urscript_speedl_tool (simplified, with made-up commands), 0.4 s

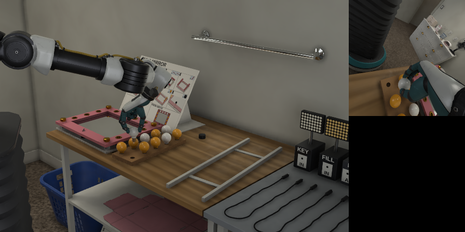R -159 652 1685, 0 100 0, -100 0 1, 27, tips 15 25 125, 24 66 125, 5 68 126, -10 41 56, -22 41 51. Base. Camera 779, 0 34 94, 100 1 0

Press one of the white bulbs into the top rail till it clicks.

speedl(in_tool([-0.154, -0.011, -0.002, 0.01, -0.01, 1.10]), a=5)
rq_move(223)
set_thumb([0.001, 0.018, -0.011])
set_index([-0.001, -0.008, -0.003])
set_middle([0.000, -0.010, -0.005])
set_ring([0.000, 0.000, 0.000])
set_little([0.000, 0.000, 0.000])
set_base([0.000, 0.000, 0.000])
